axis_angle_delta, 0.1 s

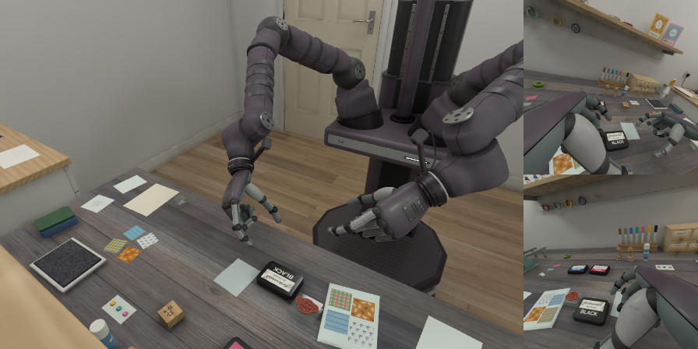R 756 -97 94, 6 67 -74, 100 -7 1, 57, tips 15 -9 139, 15 92 141, 7 35 80, -9 32 70, -22 32 63. L 717 76 186, 0 -80 -60, -100 0 1, 54, tips 15 7 140, 15 -91 141, 7 -35 80, -9 -32 70, -22 -32 63. Camera 1206 244 612, -67 -50 -54, -58 82 -4

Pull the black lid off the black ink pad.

right position: 1.9 1.4 -1.3; rotation: 0.23 0.17 0.96 3.6; gripper: 5.7; thumb: 0.0 0.0 0.0; index: 0.0 0.0 0.0; middle: 0.0 0.0 0.0; ring: 0.0 0.0 0.0; little: 0.0 0.0 0.0
left position: 1.2 -0.9 -0.4; rotation: 0.44 -0.86 -0.26 0.6; gripper: 5.4; thumb: 0.0 0.0 0.0; index: 0.0 0.0 0.0; middle: 0.0 0.0 0.0; ring: 0.0 0.0 0.0; little: 0.0 0.0 0.0
